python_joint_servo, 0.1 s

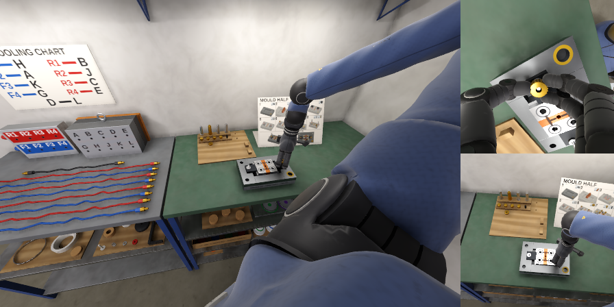R joints 20 124 -45 134 -53 9 4, 343 -646 65, 0 0 -100, -40 92 0, 14, tips 0 -20 158, 15 17 160, -15 16 159. Torso joints 663. Base. Head -44 40. Camera 114 -68 608, 55 -52 -65, -69 -72 0
arm.servo_j([0.343, 2.161, -0.786, 2.331, -0.932, 0.162, 0.071])
arm.gripper.move(0.014)
arm.move_thumb(0.000, -0.020, 0.158)
arm.move_index(0.015, 0.017, 0.160)
arm.move_middle(-0.015, 0.016, 0.159)
torso.move(0.663)
base.move(0.000, 0.000, 0.000)
head.move(-0.761, 0.699)

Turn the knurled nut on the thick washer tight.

arm.servo_j([0.370, 2.153, -0.798, 2.333, -0.950, 0.161, 0.512])
arm.gripper.move(0.000)
arm.move_thumb(0.000, -0.003, 0.149)
arm.move_index(0.015, 0.004, 0.153)
arm.move_middle(-0.015, 0.004, 0.154)
head.move(-0.760, 0.699)
